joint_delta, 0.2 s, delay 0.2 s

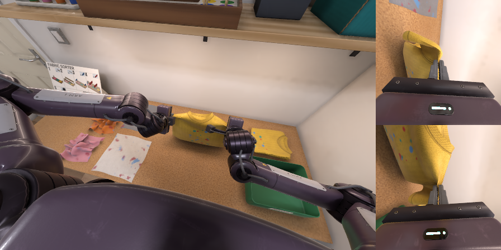R joints 44 37 -84 127 66 -88 108, 489 -77 250, 76 1 -65, 65 1 76, 3. L joints 97 64 -112 136 -52 -55 57, 481 199 249, 76 1 -65, 65 1 76, 3. Torso joints 790. Base. Camera 126 20 712, 57 15 -81, 26 -97 0

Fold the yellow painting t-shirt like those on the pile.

R488514450514500489538499 L459503482512501494509499 B500500500
